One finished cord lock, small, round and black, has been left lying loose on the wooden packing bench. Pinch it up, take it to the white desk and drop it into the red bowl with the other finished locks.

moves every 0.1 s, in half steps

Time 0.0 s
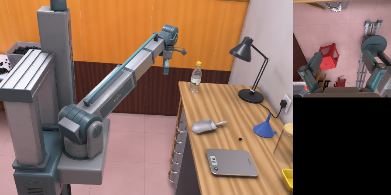C531 R540672623500600500498500400096e526623604

hold
R512502491500498500500
R531506478
R558510459500494500500
R581514444500492500500
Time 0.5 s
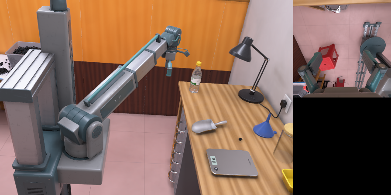C531 R545673619500600500500500400096e529624601

R599518431500490500500
R612520422500490500500
R620522416500490500500
R624522411500490500496
R624522411500488498500
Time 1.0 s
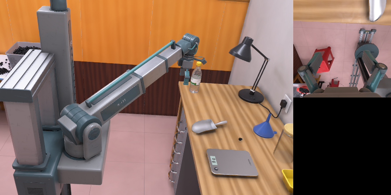C531 R567677604499600500507500400096e547627589

R624522411500488498489
R624522411500486498500
R626524411498486500489
R626524411498486500500
R626526411498488500489
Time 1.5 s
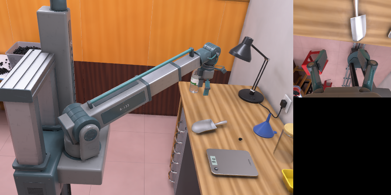C531 R591682586499600500516500401075e569631575

R624530413500488498500
R622536414500488498489
R620544416500486498500
R618552416500486498489
R616560418500488500500
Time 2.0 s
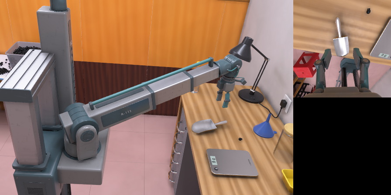C531 R615690570500600500524500403053e591637561

R612566420500490500490
R610574422500490500500
R606582424498490498492
R599584431498492498500
R587580437500494498500
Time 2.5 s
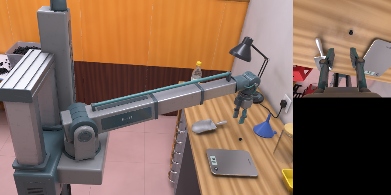C531 R636705555500600500531500405040e611649548

R569570448500496500500
R554556461
R535538474
R519520487
hold
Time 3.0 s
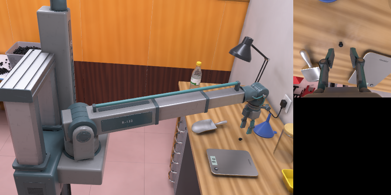C531 R645714549499600500532500405040e621658542

hold
hold
R500504500500500500495
R494516500
R488532501
R482550501
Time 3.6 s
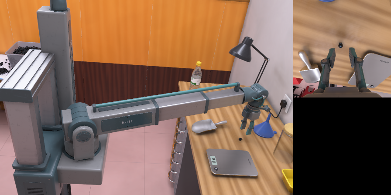C531 R645716549500600500532500405035e621660542

R480564503
R482566503
R488562503
R494546500
R498532500
